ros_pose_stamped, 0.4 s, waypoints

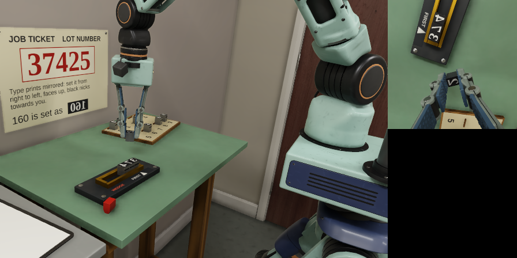R 492 159 90, 1 1 -100, 83 56 1, 20. Base. Camera 8 758 377, 42 -84 -33, -87 -48 10
pose: {position: {x: 0.4925, y: 0.1590, z: 0.0901}, orientation: {x: 0.467, y: 0.884, z: 0.004, w: 0.003}}
gripper: {position: 0.0203}
base: {forward: 0.0000, left: 0.0000, turn_left: 0.000}

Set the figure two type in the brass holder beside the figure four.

pose: {position: {x: 0.4483, y: 0.2520, z: 0.0831}, orientation: {x: 0.674, y: 0.739, z: 0.004, w: -0.001}}
gripper: {position: 0.0105}
base: {forward: -0.0002, left: 0.0002, turn_left: 0.000}
